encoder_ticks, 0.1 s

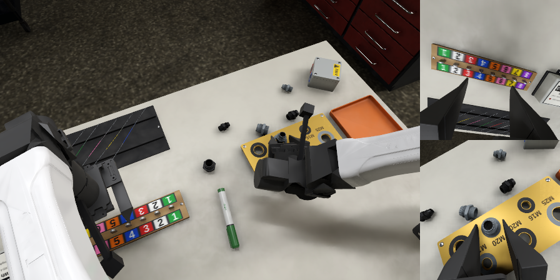R joints 51 28 108 36 132 -102, 420 -87 35, 58 -33 -74, -50 -87 0, 44. L joints -6 29 69 81 93 -9, 415 351 115, 1 5 -100, 5 100 5, 75. Camera 241 217 612, 42 -23 -88, -52 -85 -3
2628,2367,3273,2458,3545,886,44,1984,2379,2838,2968,3106,1948,75

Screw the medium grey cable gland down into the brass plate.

2626,2367,3262,2482,3532,893,44,1984,2379,2838,2968,3106,1948,75
